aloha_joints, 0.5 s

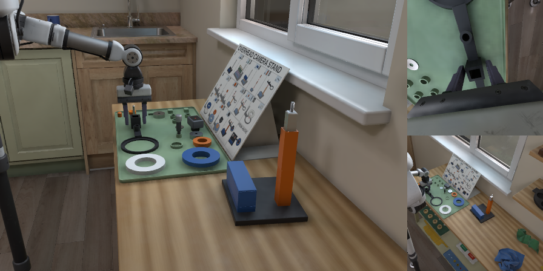R joints -113 88 108 100 95 73 -89, 459 446 29, 0 0 -100, -98 -18 0, 48. Torso joints 682. Base. Camera 630 -788 492, 5 92 -39, 100 -5 1
[-1.972, 1.542, 1.882, 1.754, 1.656, 1.273, -1.555, 0.44, 0.682, 0.000, 0.000, 0.000]

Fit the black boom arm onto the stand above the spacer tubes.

[-1.977, 1.557, 1.868, 1.765, 1.642, 1.284, -1.556, 0.00, 0.682, 0.000, 0.000, 0.000]
